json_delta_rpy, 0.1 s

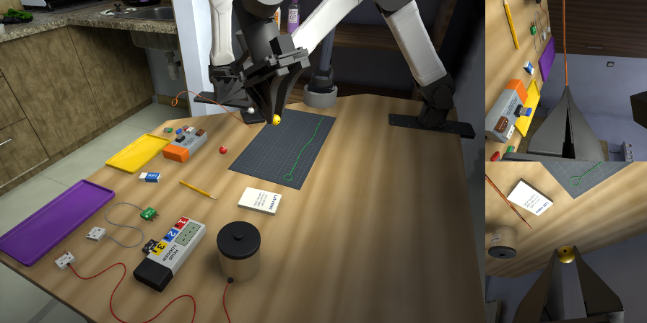R 405 -36 154, 29 44 -85, -84 54 -1, 19. L 341 -170 137, 92 -37 -15, 7 -23 97, 0. Camera 864 91 411, -73 -31 -60, -36 93 -4

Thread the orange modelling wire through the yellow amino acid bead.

{"right": {"position": {"x": 0.5, "y": 0.8, "z": -1.3}, "grip": 0.19}, "left": {"position": {"x": 0.3, "y": 0.9, "z": -0.6}}}
